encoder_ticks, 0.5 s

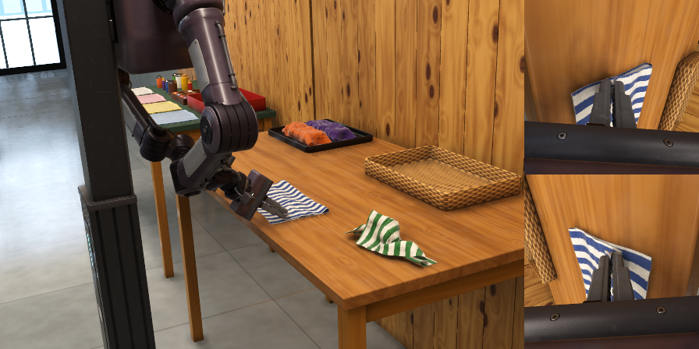R joints 1 35 -96 96 74 -33 -54, 283 -119 23, 78 0 -62, -62 0 -78, 3. L joints -20 34 -68 99 60 -20 -63, 280 131 24, 79 0 -62, 62 0 79, 3. Torso joints 878. Base. Camera -297 -1459 588, 35 88 -30, 92 -39 -6
2064,2449,958,3140,2886,1671,1432,3,1820,2430,1276,3176,2734,1823,1326,3,878,0,0,2048

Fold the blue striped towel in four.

2037,2455,989,3143,2876,1693,1422,7,1821,2420,1273,3171,2738,1824,1320,18,879,0,0,2048
